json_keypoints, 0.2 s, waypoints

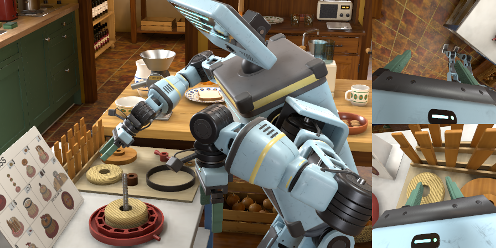R 514 -447 84, 72 6 -69, 2 -100 -6, 56. L 306 411 310, 0 0 -100, 0 -100 0, 110. Base. Camera 546 1473 944, -16 -92 -37, -98 17 0
{"right": {"points": [427.5, -454.1, 166.7, 513.1, -408.9, 86.2, 514.9, -484.8, 81.5]}, "left": {"points": [306.6, 411.0, 430.2, 306.2, 345.8, 310.3, 306.2, 475.8, 310.2]}, "base": [0.0, 0.0, 0.000]}

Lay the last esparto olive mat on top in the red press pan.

{"right": {"points": [427.6, -453.8, 165.3, 512.9, -409.2, 84.2, 514.4, -485.1, 79.8]}, "left": {"points": [306.4, 411.2, 430.5, 306.0, 346.1, 310.6, 306.0, 476.1, 310.4]}, "base": [0.1, 0.0, 0.000]}
